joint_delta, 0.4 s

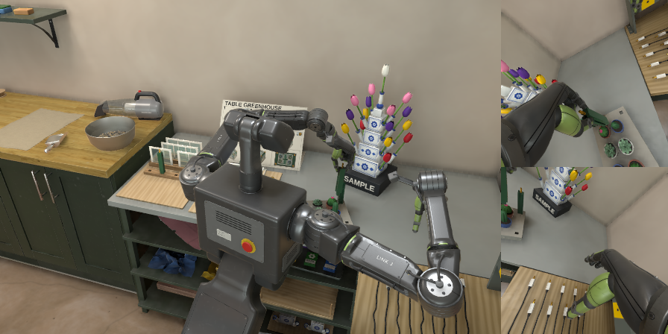R joints 89 105 -61 127 -88 78 -156, 333 -419 254, 0 0 -100, 100 0 0, 96, tips 15 -12 123, 21 106 124, 4 106 125, -13 107 122, -28 104 102. L joints 103 12 -83 89 84 -67 30, 478 -105 252, 0 0 -100, -63 77 0, 6, tips 16 -32 124, 16 -61 125, 6 -45 63, -10 -43 56, -22 -42 51. Torso joints 367. Base. Camera -782 -531 1065, 71 47 -53, 54 -84 -1

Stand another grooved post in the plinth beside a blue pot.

R501497504499501505502500 L448431457478444563513494t501486496i501512495m500500500r500500500l500500500 T498 B500500500
